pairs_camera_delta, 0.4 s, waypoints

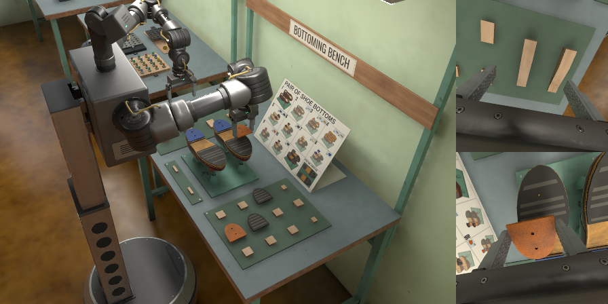R 62 -87 1793, 0 76 65, -86 33 -38, 70. L -207 -248 1993, 0 75 66, -87 32 -37, 108. Base. Camera 1315, 0 -75 -66

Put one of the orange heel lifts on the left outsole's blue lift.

R: position x=-62 y=-40 z=+72 rotation rx=+0.3 ry=-1.9 rz=-1.6 grip=-2 | L: position x=+1 y=+0 z=-1
